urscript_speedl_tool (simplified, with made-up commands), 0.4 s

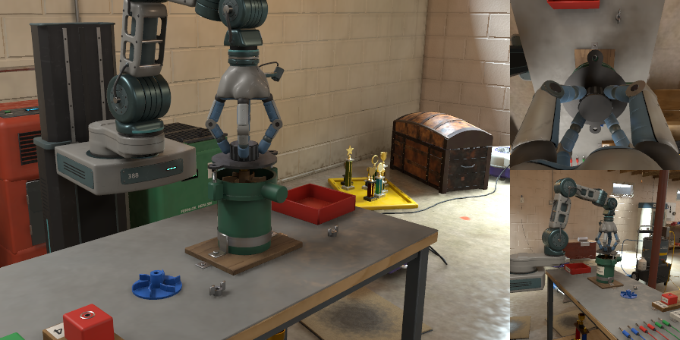R -21 261 1126, 0 100 0, -1 0 -100, 50, tips 0 -34 157, 34 0 157, 0 35 157, -35 0 157. Base. Camera 486, 0 27 96, 100 0 0

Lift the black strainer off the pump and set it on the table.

speedl(in_tool([-0.148, 0.016, -0.039, 0.00, 0.00, 0.00]), a=5)
rq_move(199)
set_thumb([0.000, 0.000, 0.000])
set_index([0.000, 0.000, 0.000])
set_middle([0.000, 0.000, 0.000])
set_ring([0.000, 0.000, 0.000])
set_base([0.000, 0.000, 0.000])
